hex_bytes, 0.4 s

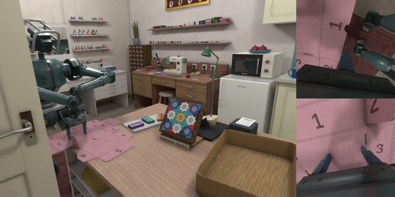R -449 538 1075, -2 100 -2, -64 -3 -77, 92. L -505 527 1277, -1 100 -1, -79 0 61, 0. Base. Camera 557, -1 29 96, 100 4 0

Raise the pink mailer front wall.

7EF80190C8087FF80A2907F78598CF7FF7F787AFEE800800800
